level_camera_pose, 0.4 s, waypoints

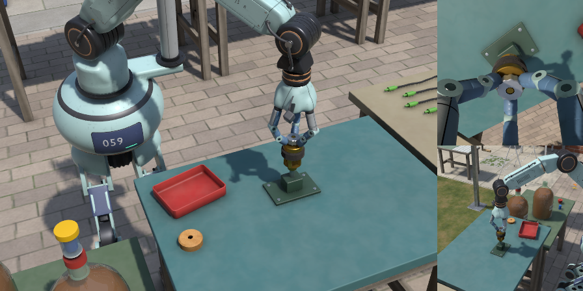R 132 713 974, -1 100 0, -71 -1 71, 25, tips 0 -21 145, 18 10 146, -17 11 146. Camera 871, -3 60 80, 100 5 0
R533678494499600500429499571025t500500500i500500500m500500500

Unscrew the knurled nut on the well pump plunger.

R533678494500600501507499600029t500497500i502501499m498500499
